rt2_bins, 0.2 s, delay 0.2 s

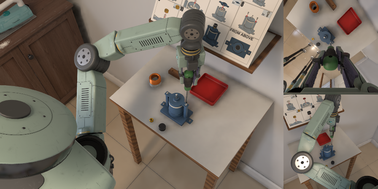R 664 -49 281, 1 2 -100, 73 -69 -1, 31. Base. Camera 140 -396 1064, 38 45 -81, 66 -74 -10

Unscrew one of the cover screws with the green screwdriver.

0 128 128 128 130 130 40 253 128 128 128
